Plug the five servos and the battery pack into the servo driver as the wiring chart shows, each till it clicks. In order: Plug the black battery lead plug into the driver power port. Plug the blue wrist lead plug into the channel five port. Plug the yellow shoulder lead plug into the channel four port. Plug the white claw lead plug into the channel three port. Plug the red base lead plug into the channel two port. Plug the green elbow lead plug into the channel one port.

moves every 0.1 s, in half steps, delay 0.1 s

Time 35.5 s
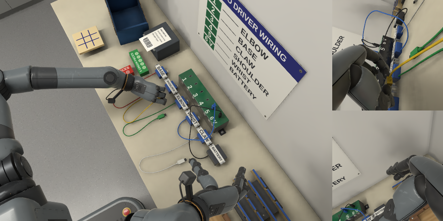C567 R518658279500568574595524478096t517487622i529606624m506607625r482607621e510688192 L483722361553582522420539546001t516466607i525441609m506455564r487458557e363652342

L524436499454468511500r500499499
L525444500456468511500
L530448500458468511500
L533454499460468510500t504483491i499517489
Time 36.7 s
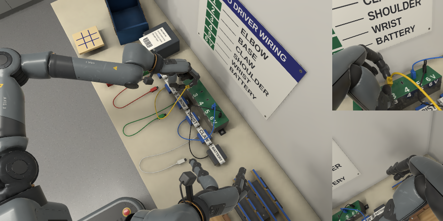C567 R518658279500568574595524478096t517487622i529606624m506607625r482607621e510688192 L512702355535584458414512451001t516465607i525441609m506455563r486457556e385652349

L555532494455468510500
L550544496459470508500
L543550496470476507500e549534499
L527552495484486504500
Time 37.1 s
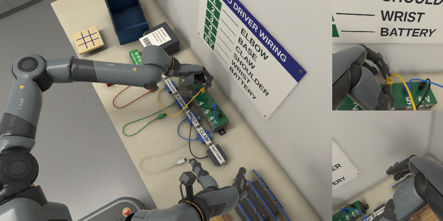C567 R518658279500568573595524478096t517487622i529606624m506607625r482607621e510688192 L524710353539572442426487434001t516465607i525441609m506455563r486457556e396661350

L514540497
L504522500t504483491i499517489
L502506499t503488494i499513493m500500499r500499499
Lt502492496i499509495
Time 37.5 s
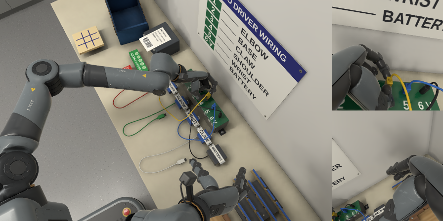C567 R518658279500568574595524478096t517487622i529606624m506607625r482607621e510688192 L526716352540571441427486433001t516466607i525441609m506455563r486457556e399664349

hold
hold
L500502500501504497500r500501501
L499504498501506497500
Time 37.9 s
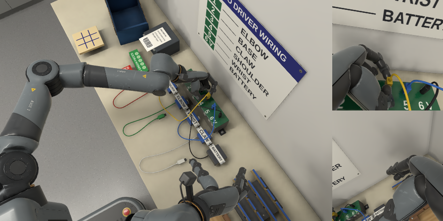C567 R518658279500568574595524478096t517487622i529606624m506607625r482607621e510688192 L526716352540571441427486433001t516466607i525441609m506455563r486456555e399664349

L499506498501504497500
L500508500
L500510500
L500510500
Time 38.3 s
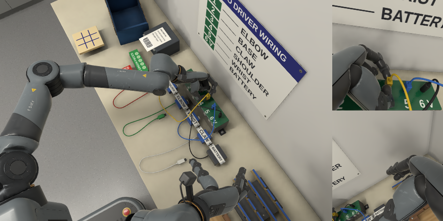C567 R518658279500568574595524478096t517487622i529606624m506607625r482607621e510688192 L526718352540570441425488435001t516466607i525441609m506455563r486457556e399665349

L499510498
L497512499t502490496i499510494m500500501
Lt502488495i499512493
Lt503486494i499513492
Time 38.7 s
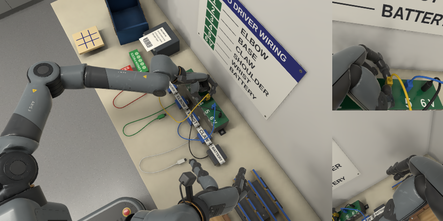C567 R518658279500568574595524478096t517487622i529606624m506607625r482607621e510688192 L526718352540570441425488435001t516466607i525441609m506455563r486457556e399666349

Lt503484493i499515491
Lt504483491i499517489
L499508498499502503500t504481490i499518488
L502506499502502508500
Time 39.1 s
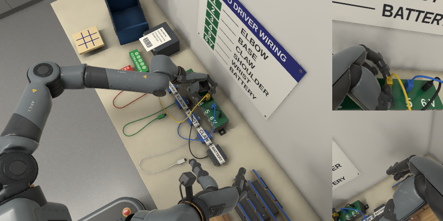C567 R518658279500568574595524478096t517487622i529606624m506607625r482607621e510688192 L526718352540570441425488435001t516466607i525441609m506455563r486457556e399666349

L502506499505502509500
L499510498
L499512498502502504500
L499514498503502501500
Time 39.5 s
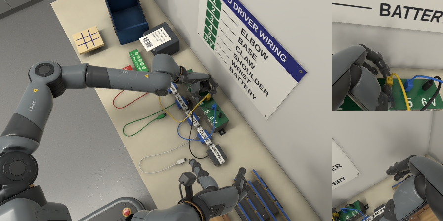C567 R518658279500568574595524478096t517487622i529606624m506607625r482607621e510688192 L526718352536573442424487436001t517466607i525441609m506455563r486457556e400665349

L497518499502502499500
L497520499500502500500
L497520499500504500500
L497522499
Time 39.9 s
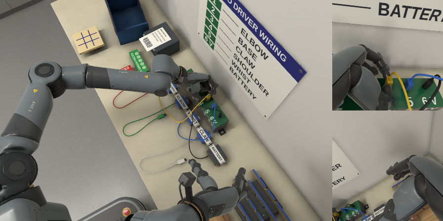C567 R518658279500568574595524478096t517487622i529606624m506607625r482607621e510688192 L526719352537573443423489437001t517466607i525441609m506455563r486457556e400666349

L497524499500502500500
L497526499
L496526497502500504500
L498524496510500511500
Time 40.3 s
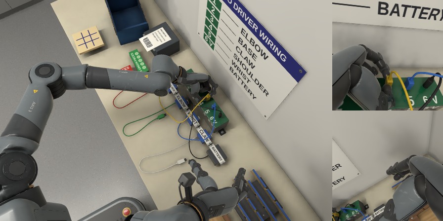C567 R518658279500568574595524478096t517487622i529606624m506607625r482607621e510688192 L526720352537573443422491438001t517466607i525441609m506455563r486457556e400666349

L499520498519500515500
L499516498514500510500
hold
hold
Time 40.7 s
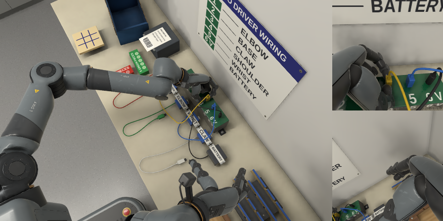C567 R518658278500568574595524478096t517487622i529606624m506607625r482607621e510688192 L526721352533581451423493437001t517466607i525441609m506455563r486457556e401666349

L498510501
L498504501
L498500501
L498498501
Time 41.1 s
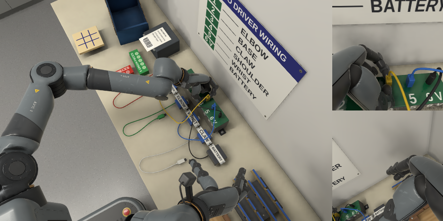C567 R518658279500568574595524478096t517487622i529606624m506607625r482607621e510688192 L526721352532581450423492437001t517466607i525441609m506455563r486457556e401665349

hold
Lt502485493i499515491m500500499
L500498500t501489495i499511493r500499499
Lt501492497i499509495
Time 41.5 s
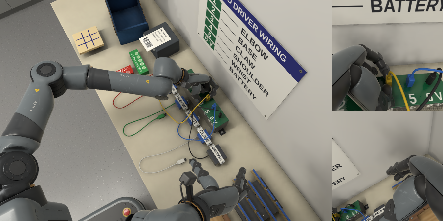C567 R518658279500568574595524478096t517487622i529606624m506607625r482607621e510688192 L526721352532581450423492437001t516465607i525441609m506455563r486457556e401665349

Lt501494497i499507496
L498502501t501498499i500503499r500501500
L498506501t501500500i500499500r500501501
Lt500501500
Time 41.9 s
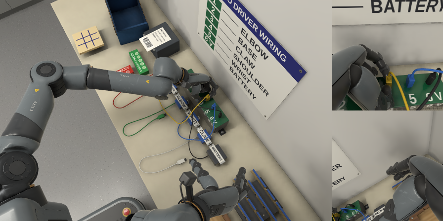C567 R518658279500568574595524478096t517487622i529606624m506607625r482607621e510688192 L526721352532581450423492437002t516466607i525441609m506455563r486457556e401665349

Lt500502500i500498500
Lt500503500i500498500
L500500500t500503500i500497500
L494486505
